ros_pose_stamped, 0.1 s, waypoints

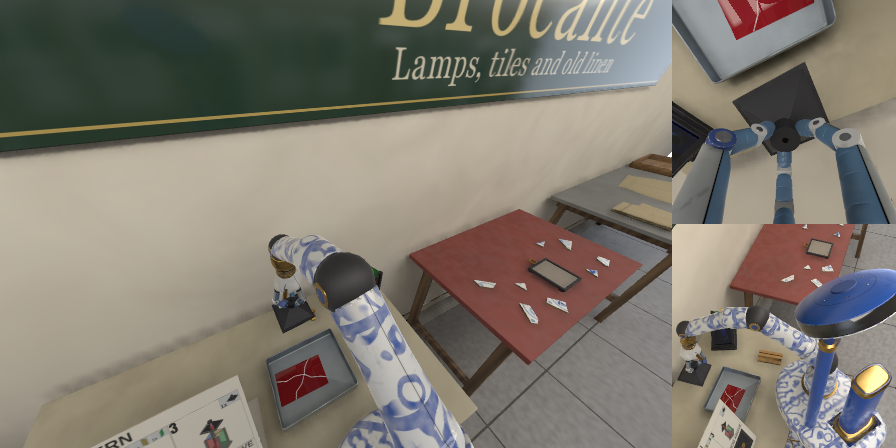R 476 394 150, 0 1 -100, 31 95 1, 27, tips 0 -20 146, 20 12 146, -18 11 146. Base. Camera 27 165 826, 80 13 -58, 16 -99 0
pose: {position: {x: 0.4762, y: 0.3942, z: 0.1497}, orientation: {x: 0.155, y: 0.988, z: 0.004, w: 0.002}}
gripper: {position: 0.0268}
thumb: {thumb_x: 0.0000, thumb_y: -0.0199, thumb_z: 0.1464}
index: {index_x: 0.0201, index_y: 0.0119, index_z: 0.1464}
middle: {middle_x: -0.0180, middle_y: 0.0109, middle_z: 0.1460}
base: {forward: 0.0000, left: 0.0000, turn_left: 0.000}

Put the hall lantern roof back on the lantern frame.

pose: {position: {x: 0.5125, y: 0.3357, z: 0.2187}, orientation: {x: 0.133, y: 0.991, z: -0.001, w: -0.001}}
gripper: {position: 0.0126}
thumb: {thumb_x: 0.0000, thumb_y: -0.0043, thumb_z: 0.1394}
index: {index_x: 0.0012, index_y: 0.0001, index_z: 0.1365}
middle: {middle_x: -0.0001, middle_y: -0.0001, middle_z: 0.1361}
base: {forward: 0.0002, left: 0.0000, turn_left: 0.000}
